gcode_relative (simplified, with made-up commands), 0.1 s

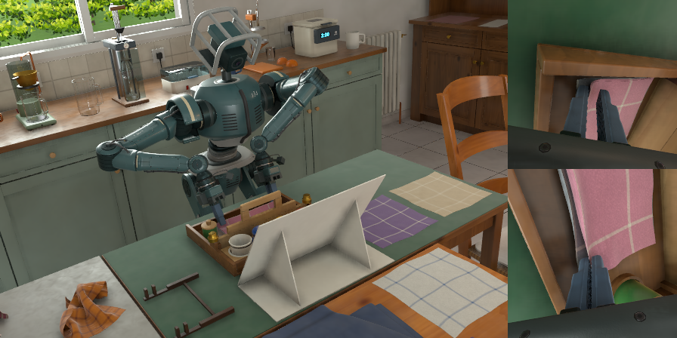R 399 -284 34, 43 6 -90, 90 0 44, 2. L 401 -67 35, 43 -5 -90, 90 1 43, 12. Base. Camera 1785 -967 901, -78 47 -41, 54 83 -9

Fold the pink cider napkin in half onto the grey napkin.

T1 G91 G1 X0.0 Y0.0 Z0.0 A0.0 B0.0 C0.0 S16.9
T2 G91 G1 X0.2 Y-0.3 Z-0.1 A-0.2 B0.0 C-0.2 S16.9
